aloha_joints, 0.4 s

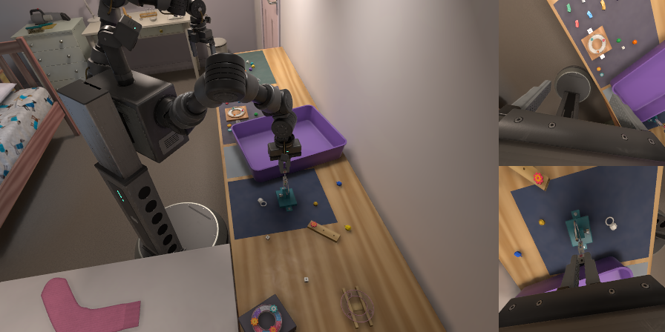R joints 17 135 -54 127 -42 19 62, 197 -605 149, 0 0 -100, -70 71 0, 11. L joints 156 -9 -135 89 -26 65 -159, 457 -16 368, 0 0 -100, 0 -100 0, 110. Torso joints 634. Base. Camera -482 -1016 926, 55 47 -69, 59 -81 -8
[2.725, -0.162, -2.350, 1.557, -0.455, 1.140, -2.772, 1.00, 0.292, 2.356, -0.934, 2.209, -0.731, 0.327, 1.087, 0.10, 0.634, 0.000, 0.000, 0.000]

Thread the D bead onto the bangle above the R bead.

[2.726, -0.162, -2.349, 1.557, -0.455, 1.139, -2.772, 1.00, 0.288, 2.316, -0.954, 2.210, -0.724, 0.279, 1.087, 0.07, 0.634, 0.000, 0.000, 0.000]
